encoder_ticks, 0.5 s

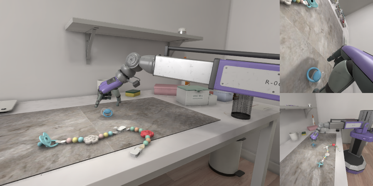R joints 27 95 178 18 -57 -63, 761 -315 59, 15 -36 -92, 92 39 0, 51, tips 15 0 122, 15 95 121, 7 37 87, -8 32 78, -18 32 71. Torso joints 536. Camera 586 373 255, 4 -98 -20, -100 -4 2
2357,3134,178,2256,1405,1335,51,15,0,122,15,95,121,7,37,87,-8,32,78,-18,32,71,536

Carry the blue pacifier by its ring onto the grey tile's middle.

2356,3126,178,2247,1427,1341,51,15,0,122,15,96,121,7,37,87,-8,32,78,-18,33,70,536
